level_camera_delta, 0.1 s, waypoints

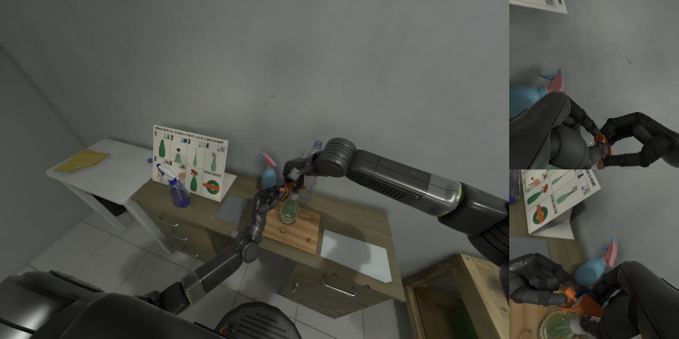R 128 448 390, 0 100 0, -45 0 89, 17, tips 15 31 125, 20 63 125, 4 61 125, -13 59 121, -28 60 109. L 84 463 375, 81 -52 27, 34 5 -94, 3, tips 17 -34 124, 16 -59 126, 7 -45 63, -11 -43 56, -22 -42 51. Base. Head 17 43. Camera 689, 0 69 72, 100 0 0

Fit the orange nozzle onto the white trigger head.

R498499500500500501486t502534485i500481493m500489495r501494498l500500500 L502501499499500500497t502485495i503517494m500500501r501501501l500500500 B501500500 E501500
